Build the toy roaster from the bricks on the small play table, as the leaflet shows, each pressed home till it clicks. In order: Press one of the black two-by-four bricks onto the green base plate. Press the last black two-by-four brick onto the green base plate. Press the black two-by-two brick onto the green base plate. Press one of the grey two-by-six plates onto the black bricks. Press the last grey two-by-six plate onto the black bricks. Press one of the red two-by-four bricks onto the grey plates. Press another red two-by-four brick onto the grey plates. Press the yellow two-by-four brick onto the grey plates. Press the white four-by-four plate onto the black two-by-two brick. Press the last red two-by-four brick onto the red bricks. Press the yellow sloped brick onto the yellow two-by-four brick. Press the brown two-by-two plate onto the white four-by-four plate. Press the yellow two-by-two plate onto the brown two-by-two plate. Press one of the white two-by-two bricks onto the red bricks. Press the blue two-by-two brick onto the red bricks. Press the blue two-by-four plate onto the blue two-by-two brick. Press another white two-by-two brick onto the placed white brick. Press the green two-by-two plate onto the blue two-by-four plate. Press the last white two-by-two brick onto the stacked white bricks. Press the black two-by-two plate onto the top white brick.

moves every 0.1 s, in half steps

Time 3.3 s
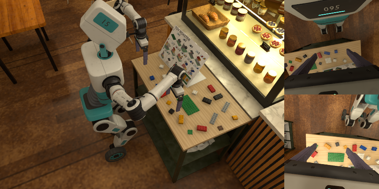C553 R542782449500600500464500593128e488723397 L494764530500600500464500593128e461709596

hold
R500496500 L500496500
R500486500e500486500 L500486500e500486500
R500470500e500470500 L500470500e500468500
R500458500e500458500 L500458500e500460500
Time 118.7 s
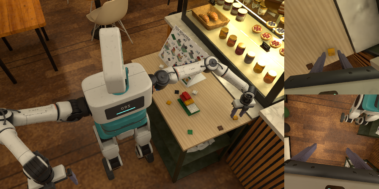C553 R407751315500600500592500540128e353692366 L655832452500600500599500511052e593732479

L500522500
L500514500500500500460
L500508500500500500460
L500502500500500500460
hold
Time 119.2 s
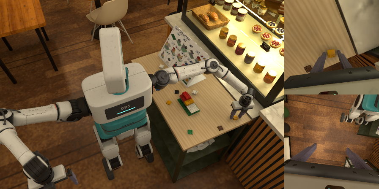C553 R407751315500600500592500540128e353692366 L655836452500600500599500511040e593733477

L500500500500500500461
L500500500
L500496500
L500474500
L498454500500504500500
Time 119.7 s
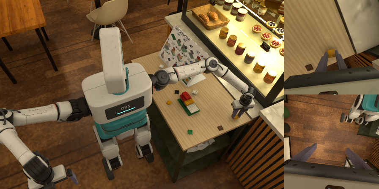C553 R407751315500600500592500540128e353692366 L655832452500600500599500510031e593733479

L484458498500524500500
L468472497500546500500
L460484496500556502500
L456488496500558502500
L454492496500558500500
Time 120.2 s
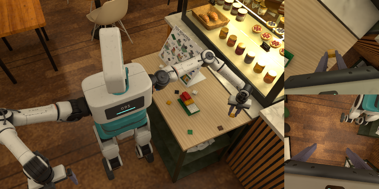C553 R407751315500600500592500540128e353692366 L645825451501600500593499464031e588728488

L454492496500556500500
L456492496500556502500e483492527
L456492494500556502500e484496525
L456492494500556502500e481496526
L454492498500558502500e482492524
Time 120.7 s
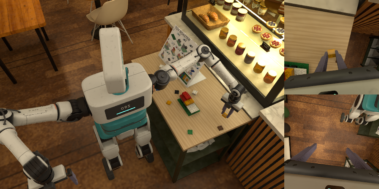C553 R407751315500600500592500540128e353692366 L634823450500600500565500424031e583725496

L454492496500558502500
L456492496500556500500
L456492494500556500500
L454492496500556502500
L454492496500556502500
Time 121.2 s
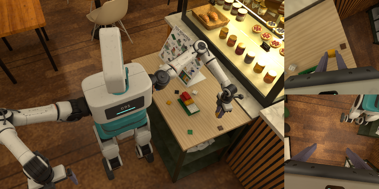C553 R407751315500600500592500540128e353692366 L622821449500600500515500401031e578721501

L456492496500556500500e482494518
L456492494500556500500e482494518
L456490496500556502500e485494515
L456490496500556502500e485494515
L456492496500556502500
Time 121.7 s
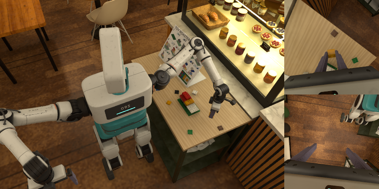C553 R407751315500600500592500540128e353692366 L609818447500600500461500408031e574719506

L454492496500558500500
L456490496500558500500
L456490496500556502500
L456490496500554502500e487496509
L462492494500546500500e489498509
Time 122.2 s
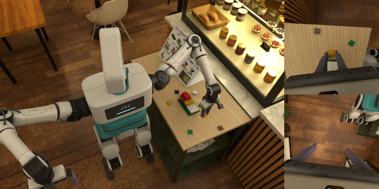C553 R407751315500600500592500540128e353693366 L596816446500600500416500446031e570716509

L472494497500536500500e491498507
L486498499500520502500e498498502
hold
hold
L500500500
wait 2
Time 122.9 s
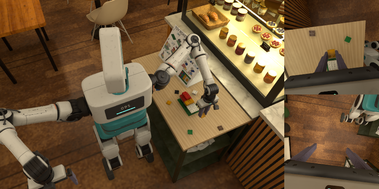C553 R407751315500600500592500540128e353692366 L593815446500600500410500457031e569716509

B496500500
B485500500
B470500500
B456500500
B448500499
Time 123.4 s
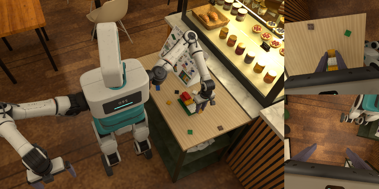C553 R402751325500600500592500540128e348692377 L589815456499600500410500457031e564716520

B446500499
B448500500
B456500500
B468500500
B483500500
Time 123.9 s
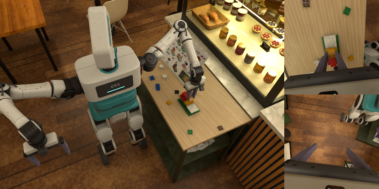C553 R391751350500600500592500540128e337692401 L578815481500600499410500457031e554716544

hold
hold
hold
hold
hold
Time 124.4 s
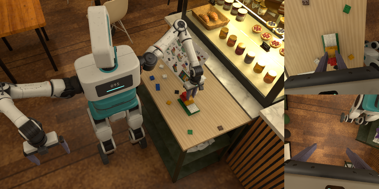C553 R391751351500600500592500540128e337692402 L578815481500600500410500457031e553716545

hold
hold
L502504496
L503510492
L503510492
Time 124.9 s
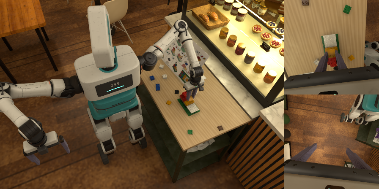C553 R391751351500600500592500540128e337692402 L578816480500600500410499457031e555717544

L502506498
L500514502
L500522502
L500520500
L500516502
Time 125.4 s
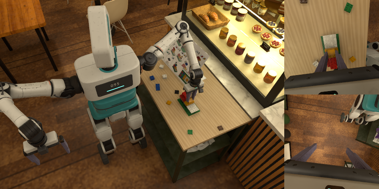C553 R391751351500600500592500540128e337692402 L578821480499600500410500457031e556717543

hold
L498502500
hold
L500500500
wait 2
L500498498
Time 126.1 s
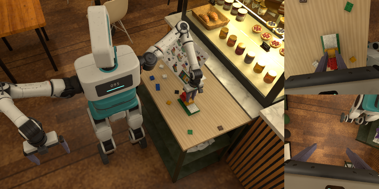C553 R391751351500600500592500540128e337692402 L578821480500600500410500457031e557717542

L500498496
hold
hold
hold
L500502502500502498500
hold
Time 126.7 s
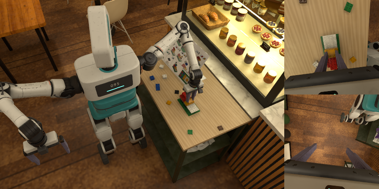C553 R391751351500600500592500540128e337692402 L578821480500600500409500458031e557717542

L500504502
L502508502
L502512500
L500514500
L500518500
